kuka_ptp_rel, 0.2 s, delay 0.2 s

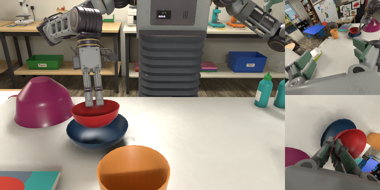R joints 42 54 -39 107 -123 82 -66, 629 -291 92, 40 10 -91, 88 22 41, 7. L joints 11 54 16 130 -92 66 -13, 536 266 353, 67 -65 -37, -71 -70 -5, 112. Torso joints 287. Camera 1226 -167 397, -90 2 -43, 2 100 1

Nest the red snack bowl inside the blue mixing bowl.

R: PTP_REL {A1 1.36, A2 -1.29, A3 -0.63, A4 -1.82, A5 0.54, A6 1.91, A7 -0.68}
R: GRIP(0.0)
